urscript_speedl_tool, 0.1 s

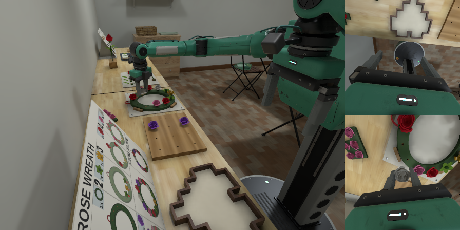R -153 397 908, 0 100 0, 62 0 79, 39. L 237 194 339, 0 100 0, -22 0 98, 110. Camera 520, 0 51 86, 100 -1 0

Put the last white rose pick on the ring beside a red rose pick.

speedl(in_tool([0.167, 0.037, 0.004, 0.00, 0.00, 0.00]), a=5) # right
rq_move(175) # right
speedl(in_tool([0.000, 0.000, 0.000, 0.00, 0.00, 0.00]), a=5) # left
rq_move(0) # left
